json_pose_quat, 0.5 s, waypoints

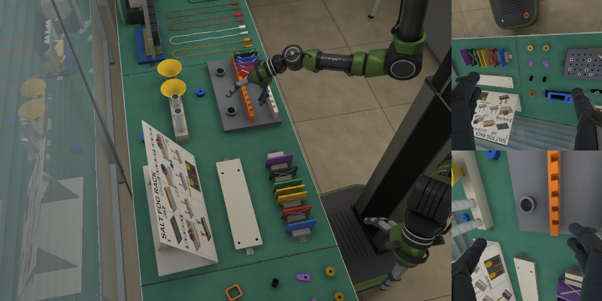R 435 -387 148, 43 -6 -90, -89 12 -43, 118, tips 0 -68 145, 12 67 146, -12 67 147. L 367 339 371, 10 -26 -96, 24 94 -23, 126, tips 0 75 145, 12 -74 147, -12 -74 147. Base. Camera 807 560 1299, -17 -54 -83, -95 30 0
{"right": {"position": [0.435, -0.387, 0.148], "rotation": [0.144, -0.642, 0.735, -0.167], "gripper": 0.118, "thumb": [0.000, -0.068, 0.145], "index": [0.012, 0.067, 0.146], "middle": [-0.012, 0.067, 0.147]}, "left": {"position": [0.367, 0.339, 0.371], "rotation": [0.068, 0.114, 0.983, -0.126], "gripper": 0.126, "thumb": [0.000, 0.075, 0.145], "index": [0.012, -0.074, 0.147], "middle": [-0.012, -0.074, 0.147]}, "base": [0.000, 0.000, 0.000]}

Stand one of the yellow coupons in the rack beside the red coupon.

{"right": {"position": [0.435, -0.207, 0.143], "rotation": [0.142, -0.623, 0.738, -0.216]}, "left": {"position": [0.366, 0.339, 0.372]}}
